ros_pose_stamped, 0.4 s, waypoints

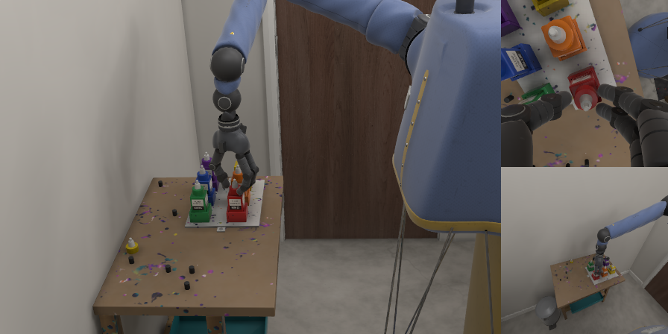R 617 -148 121, 0 1 -100, -90 44 0, 35, tips 0 -30 176, 15 28 178, -15 28 178. Base. Camera 412 1325 946, 9 -88 -46, -100 -7 -6
pose: {position: {x: 0.6169, y: -0.1484, z: 0.1212}, orientation: {x: -0.531, y: 0.847, z: 0.003, w: 0.001}}
gripper: {position: 0.0352}
thumb: {thumb_x: 0.0000, thumb_y: -0.0297, thumb_z: 0.1765}
index: {index_x: 0.0152, index_y: 0.0280, index_z: 0.1778}
middle: {middle_x: -0.0152, middle_y: 0.0280, middle_z: 0.1783}
base: {forward: 0.0000, left: 0.0000, turn_left: 0.000}

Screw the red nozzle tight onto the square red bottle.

pose: {position: {x: 0.6168, y: -0.1466, z: 0.1212}, orientation: {x: -0.815, y: 0.579, z: 0.003, w: 0.001}}
gripper: {position: 0.0354}
thumb: {thumb_x: 0.0000, thumb_y: -0.0291, thumb_z: 0.1764}
index: {index_x: 0.0152, index_y: 0.0281, index_z: 0.1777}
middle: {middle_x: -0.0152, middle_y: 0.0281, middle_z: 0.1782}
base: {forward: 0.0000, left: 0.0001, turn_left: 0.000}
